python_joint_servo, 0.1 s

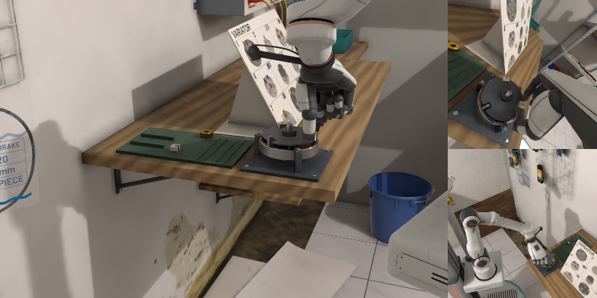R joints -13 -1 133 -64 64 94, 473 -33 66, -4 -1 -100, 38 -93 0, 11, tips 25 43 154, 25 90 156, 9 61 101, -14 58 86, -31 56 78. Torso joints 491. Base. Camera -137 880 473, 65 -67 -37, -72 -69 -1
arm.servo_j([-0.235, -0.018, 2.327, -1.126, 1.112, 1.642])
arm.gripper.move(0.011)
arm.move_thumb(0.025, 0.043, 0.154)
arm.move_index(0.025, 0.090, 0.156)
arm.move_middle(0.009, 0.061, 0.101)
arm.move_ring(-0.014, 0.058, 0.086)
arm.move_little(-0.031, 0.056, 0.078)
torso.move(0.491)
base.move(0.000, 0.000, 0.000)

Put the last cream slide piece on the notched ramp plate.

arm.servo_j([-0.234, -0.029, 2.322, -1.122, 1.124, 1.623])
arm.gripper.move(0.014)
arm.move_thumb(0.025, 0.041, 0.155)
arm.move_index(0.025, 0.092, 0.156)
arm.move_middle(0.008, 0.062, 0.104)
arm.move_ring(-0.014, 0.058, 0.089)
arm.move_little(-0.030, 0.055, 0.083)
